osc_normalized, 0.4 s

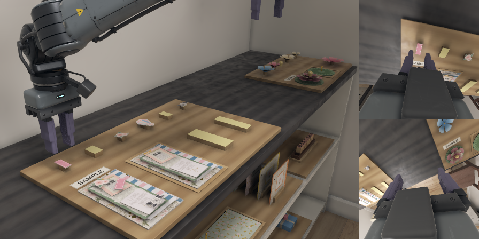R 450 -196 1066, 0 0 -100, 0 -100 0, 94. L 275 558 879, 0 -1 -100, 34 -94 1, 31. Base. Camera -410 716 1224, 76 -51 -40, -55 -84 1

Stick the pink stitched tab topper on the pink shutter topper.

[0.000, 0.000, 0.000, 0.000, 0.000, 0.000, -1.00, 0.002, 0.002, -0.052, 0.000, 0.000, 0.000, 0.34, 0.000, 0.000, 0.000]
